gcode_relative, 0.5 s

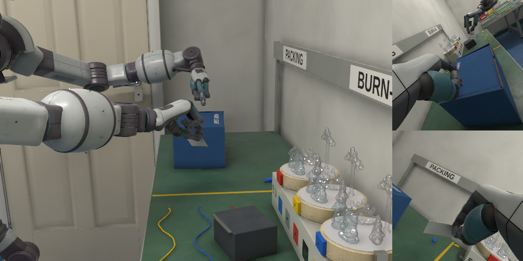R 742 -135 202, 59 34 -73, 66 32 68, 0, tips 22 51 152, 26 65 155, 9 56 78. L 785 410 180, 9 -30 -95, -25 92 -31, 0, tips 44 -96 117, 40 -137 149, 7 -50 81. Base. Camera 699 -1382 538, 3 97 -25, 100 -4 -2

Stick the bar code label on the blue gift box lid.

T1 G91 G1 X-4.7 Y108.5 Z1.1 A5.3 B-3.1 C-13.6 S0.0
T1 M100 (thumb) 1.0 0.0 0.0
